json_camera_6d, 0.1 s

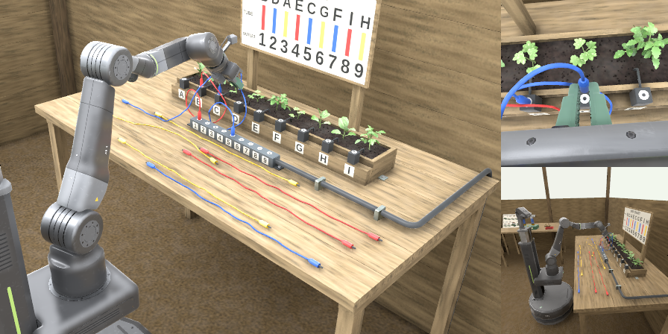R -42 -274 1902, 45 40 80, 73 36 -59, 11. Base. Camera 866, 4 -87 -50
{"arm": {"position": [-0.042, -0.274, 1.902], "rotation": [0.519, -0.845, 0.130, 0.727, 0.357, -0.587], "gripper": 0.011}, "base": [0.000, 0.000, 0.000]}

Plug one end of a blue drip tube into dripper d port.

{"arm": {"position": [-0.044, -0.256, 1.910], "rotation": [0.524, -0.844, 0.110, 0.719, 0.370, -0.589], "gripper": 0.000}, "base": [0.000, 0.000, 0.000]}
